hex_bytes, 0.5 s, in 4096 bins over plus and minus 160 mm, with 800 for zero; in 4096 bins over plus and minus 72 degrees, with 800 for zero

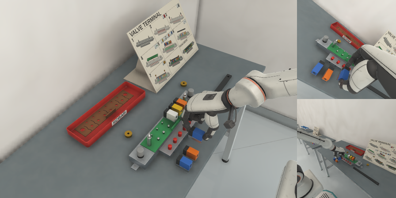R 164 781 644, -1 100 0, -82 -1 57, 27, tips 21 32 176, 22 99 178, 9 62 93, -14 58 83, -30 58 75. Base. Camera 1695, -1 69 72, 100 1 0

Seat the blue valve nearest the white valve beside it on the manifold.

7CAD4078E800800800E738008008008008008008008157E27F38197E57F980C7E6800800800
